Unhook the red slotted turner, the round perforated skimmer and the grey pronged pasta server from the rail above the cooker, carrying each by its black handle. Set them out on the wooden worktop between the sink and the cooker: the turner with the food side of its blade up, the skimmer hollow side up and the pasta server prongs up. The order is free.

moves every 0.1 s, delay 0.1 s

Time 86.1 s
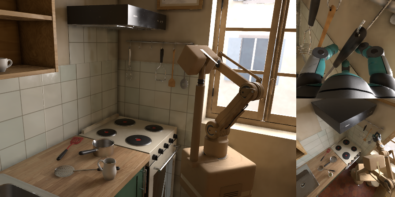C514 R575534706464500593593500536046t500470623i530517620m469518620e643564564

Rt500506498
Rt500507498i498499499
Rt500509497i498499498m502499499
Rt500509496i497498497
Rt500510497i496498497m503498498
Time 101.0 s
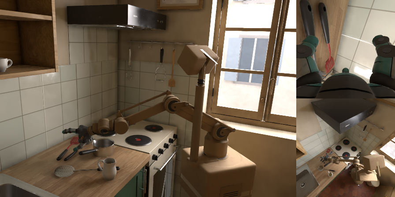C514 R390649587410542513467416544130t500425619i566538620m434538620e540595597

R515462516500502500500t500496500
R518465519500502500500
R520469522500503500500
R522473524
R522477524500503500500
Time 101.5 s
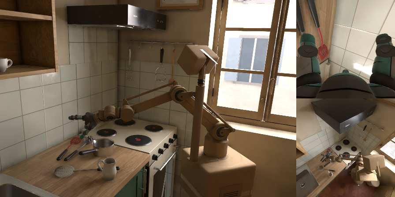C514 R399631596411542516469416545133t500419620i569540619m430540619e549580601

R521482522
R516487517501502500500
R509493509
R503498503500501500500
R500500500
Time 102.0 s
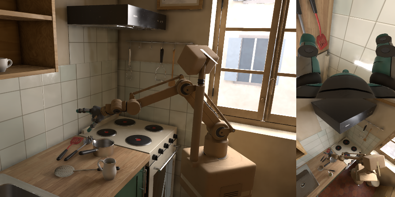C514 R408624604411542519470416545133t500419620i569540619m430540619e558570605

hold
hold
hold
hold
hold
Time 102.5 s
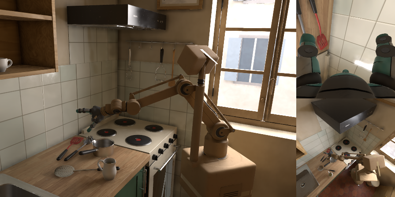C514 R407624604411542519470416546133t500419620i569540619m430540619e558570605

hold
hold
hold
hold
hold
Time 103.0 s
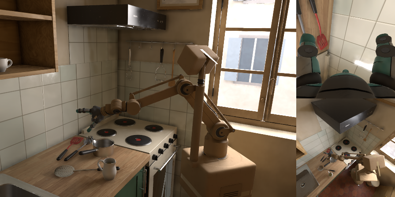C514 R407624604411542519470416546133t500419620i569540619m430540619e558570605

hold
hold
hold
hold
hold
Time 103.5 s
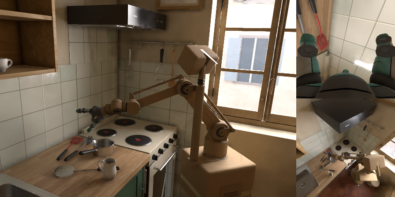C514 R407624604411542519470416546133t500419620i569540619m430540619e558570605

done
